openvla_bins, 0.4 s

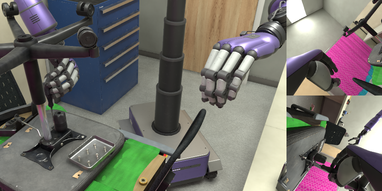R -396 -16 1340, -32 66 -68, 94 13 -32, 26, tips 27 55 217, 37 106 219, 7 109 219, -22 103 212, -48 107 191. L 214 5 934, -36 93 6, 72 24 65, 30, tips 26 -54 218, 37 -110 219, 7 -110 219, -22 -111 213, -48 -115 191. Camera 1605, 2 -86 -52

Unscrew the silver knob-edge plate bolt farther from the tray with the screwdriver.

131 128 128 126 178 158 18 128 128 128 128 128 128 128 128 128 128 128 128 128 128 128 128 128 128 128 128 128 45 128 128 128 128 128 128 128 128 128 128 128 128 128 128 128
